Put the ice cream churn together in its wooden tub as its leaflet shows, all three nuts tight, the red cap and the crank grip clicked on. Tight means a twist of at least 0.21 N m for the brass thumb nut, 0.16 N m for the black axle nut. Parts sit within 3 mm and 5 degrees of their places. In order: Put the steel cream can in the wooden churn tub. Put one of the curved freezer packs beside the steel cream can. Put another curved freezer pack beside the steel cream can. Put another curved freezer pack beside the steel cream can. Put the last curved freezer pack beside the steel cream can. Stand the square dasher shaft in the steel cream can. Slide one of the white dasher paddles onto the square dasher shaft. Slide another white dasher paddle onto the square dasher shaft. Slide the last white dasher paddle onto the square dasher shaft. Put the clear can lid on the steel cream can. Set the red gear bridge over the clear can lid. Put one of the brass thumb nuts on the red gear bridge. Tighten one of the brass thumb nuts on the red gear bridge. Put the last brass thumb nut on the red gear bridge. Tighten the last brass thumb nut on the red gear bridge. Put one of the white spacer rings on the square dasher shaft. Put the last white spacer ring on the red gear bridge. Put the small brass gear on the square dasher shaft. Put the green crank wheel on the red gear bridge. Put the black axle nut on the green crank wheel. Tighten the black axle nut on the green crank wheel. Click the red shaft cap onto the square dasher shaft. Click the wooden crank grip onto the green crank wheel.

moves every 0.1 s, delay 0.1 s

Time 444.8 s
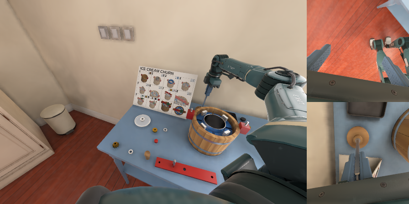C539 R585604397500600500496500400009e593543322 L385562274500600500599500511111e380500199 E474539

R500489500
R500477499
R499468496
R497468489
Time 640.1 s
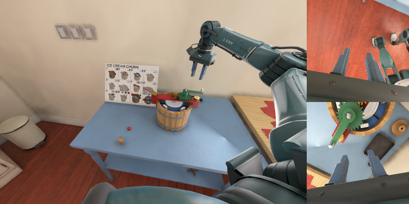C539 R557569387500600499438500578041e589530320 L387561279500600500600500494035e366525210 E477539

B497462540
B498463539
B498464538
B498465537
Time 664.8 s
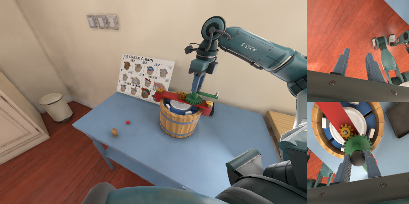C539 R544564350500600500573500568029e603534311 L387560279500600500600500494035e368524209 E477539

R501500501500548500500
R501501501500556500500
R501501501500559500500
R501501500500560500500e500495499
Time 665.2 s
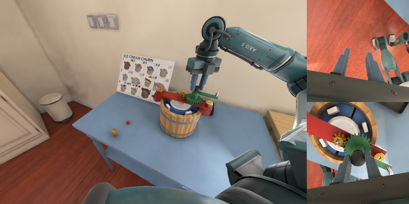C539 R544564350500600500599500511029e603534311 L387560279500600500600500494035e368524209 E477539

R501501500500560500500
R501501500500559500500
R501501500500559500500
R500501500500560500500
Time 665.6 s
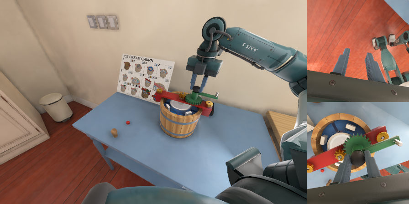C539 R544565350500600500573500432029e604534311 L387561279500600500600500494035e368524209 E477539

R500501500500559500500
R500501500500559500500
R500501500500559500500e500496499
R500501500500559500500
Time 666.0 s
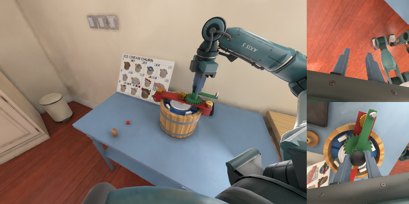C539 R544565350500600500494500400029e604534311 L387561279500600500600500494035e368524209 E477539

R500501500500559500500
R500501500500559500500
R500501501500559500500
R500501501500559500500
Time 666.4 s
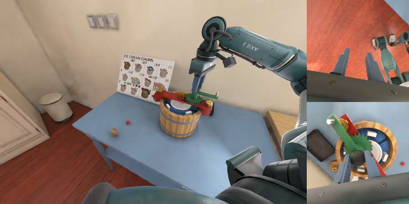C539 R544564350500600501420501440029e604533310 L387560279500600500600500494035e368524209 E477539

R500501501500559500500e501498499
R500501501500559500500
R500501501500559500500
R500501501500559500500
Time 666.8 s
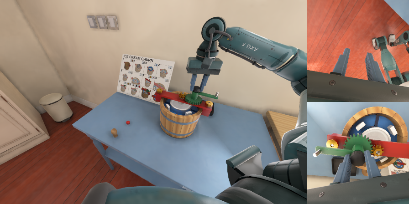C539 R544565350501600501402500522029e604532310 L387561279500600500600500494035e368524209 E477539

R500501501500559500500
R500501501500559500500e500495499
R500501501500559500500
R500501501500555500500
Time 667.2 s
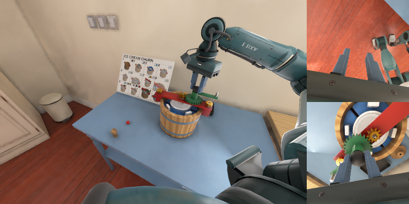C539 R544565350501600500453500588029e604532310 L387561279500600500600500494035e368524209 E477539

R501501501500546500500
R501501501500534500500
R501501501500518500500
hold
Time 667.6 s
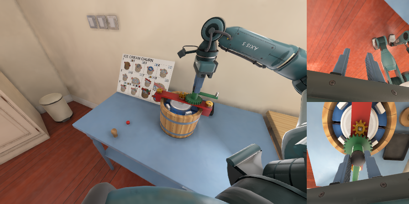C539 R544565350501600500519500598029e604531310 L387561279500600500600500494035e368524209 E477539

hold
R500500500500500500500
hold
hold
hold
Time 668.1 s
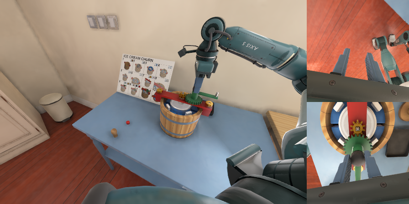C539 R544565350501600500524500597029e604531310 L387561279500600500600500494035e368524208 E477539

R500500500500500500515
R500500500500500500508
hold
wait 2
R500500500500490500500
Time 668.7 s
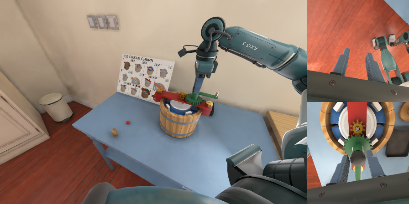C539 R544565350501600500524500597037e604531310 L387561279500600500600500494035e368524208 E477539

R501501501500476500500
R501501501500461500500
R500500500500450500500
R500500499500443500500
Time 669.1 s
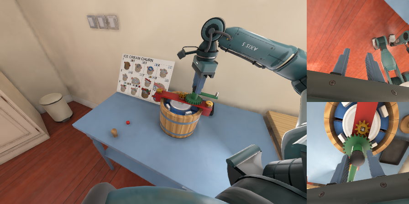C539 R544565350501600500492500600037e604532310 L387561279500600500600500494035e368524208 E477539

R500500499500441500500
R500500500500441500500e501499499
R500500500500441500500
R500500500500441500500
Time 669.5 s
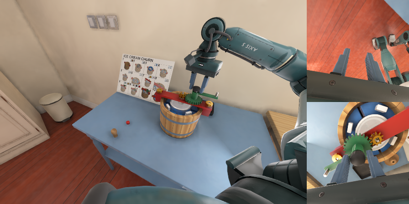C539 R544565350501600500420500560037e604532310 L387561279500600500600500494035e368524208 E477539

R501500500500441500500
R501500500500441500500
R500500500500441500500
R500500500500441501500e502499498
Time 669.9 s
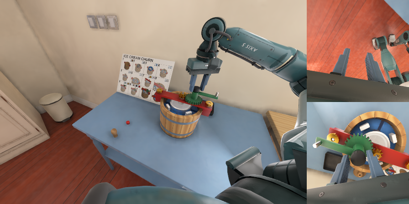C539 R544565350501600500403501478037e604533310 L387561279500600500600500494035e368524208 E477539

R500500500500441501500
R500500500500442500500
R500500500500441500500
R500500500500441500500
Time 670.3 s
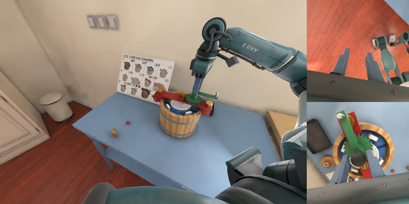C539 R544565350500600500454500411037e604534310 L387561279500600500600500494035e368524208 E477539

R501500500500441500500
R500500501500441500500e500499500
R500500501500441500500
R500500500500441500500
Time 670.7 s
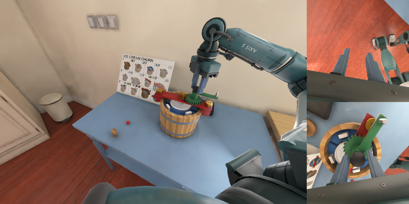C539 R544565350500600500538500407037e604534311 L387561279500600500600500494035e368524208 E477539

R500500500500441500500
R500500500500441500500
R499500500500441500500e501498499
R499500500500441500500
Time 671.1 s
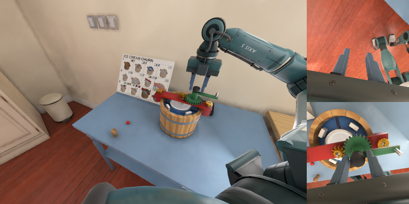C539 R544565350500600500595500469037e604535311 L387561279500600500600500494035e368525208 E477539

R500500500500442500500
R500500500500447500500
R500500500500456500482
R500500500500472500500
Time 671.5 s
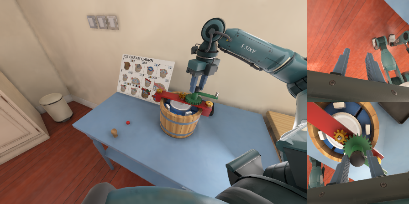C539 R544565350500600500587500550037e603535311 L387561279500600500600500494035e368525208 E477539

R500500500500488500500
hold
hold
R501500501500509500500
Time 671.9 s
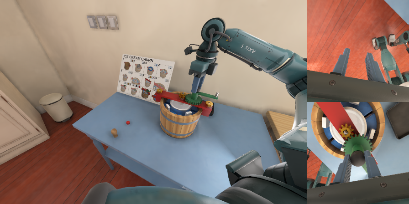C539 R544565350500600500571500570029e603535311 L387561279500600500600500494035e368525208 E477539

R501500501500523500500
R501500501500538500500
R501500501500550500500
R501500501500557500500e500496499
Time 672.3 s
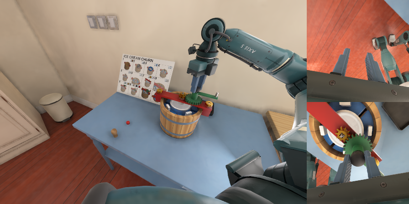C539 R544565350500600500589500546028e603535311 L387561279500600500600500494035e368525208 E477539

R501500501500559500500
R501500501500559500500
R501500500500559500500
R501500500500559500500
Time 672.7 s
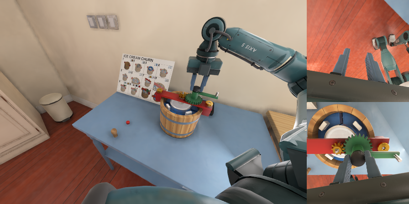C539 R544565350500600500594500466028e604534311 L387560279500600500600500494035e368524209 E477539

R501500500500559500500
R501500500500558500500e500495499
R501500500500557500500
R501500500500558500500
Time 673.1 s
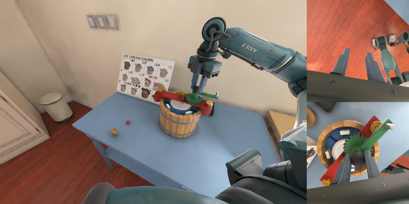C539 R544565350500600500536500407028e604534310 L387560279500600500600500494035e368524209 E477539

R501500500500558500500
R500500500500557500500
R500500500500557500500
R500500501500558500500
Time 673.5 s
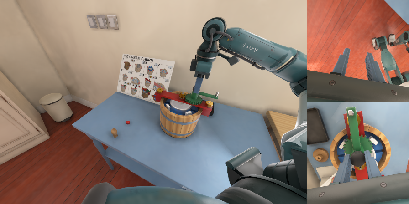C539 R544565350500600501454501411028e604533310 L387561279500600500600500494035e368524209 E477539

R500500501500558500500e501498499
R500500501500558500500
R500500501500557500500
R500500501500557500500
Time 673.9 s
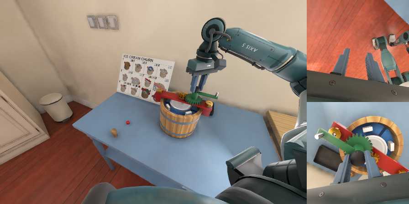C539 R544565350501600501403501476028e604533310 L387561279500600500600500494035e368524209 E477539

R500500501500558500500e501498499
R500500501500558500500
R500500501500557500500
R501500501500552500500
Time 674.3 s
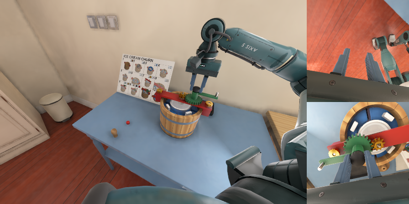C539 R544565350501600500417500556028e604533310 L387561279500600500600500494035e368524209 E477539

R501500501500543500500
R501500501500528500500
R501500501500512500500
hold
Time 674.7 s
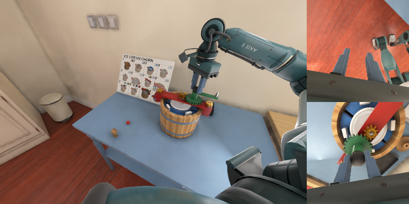C539 R544565350501600500465500594028e604533310 L387561279500600500600500494035e368525209 E477539

hold
R500500500500500500500
hold
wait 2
R500500500500500500515
